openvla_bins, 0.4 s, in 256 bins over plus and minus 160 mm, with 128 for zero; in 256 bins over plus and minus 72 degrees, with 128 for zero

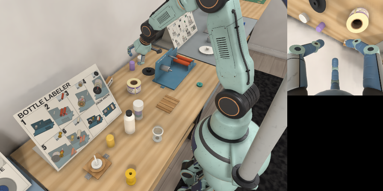R -34 -214 1131, -27 35 89, -68 58 -44, 58, tips 0 -37 147, 32 18 147, -31 18 147. Base. Camera 844, 1 -73 -69

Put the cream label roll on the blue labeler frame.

129 134 131 126 129 130 104 128 128 128 128 128 128 128 128 128 128 128 128
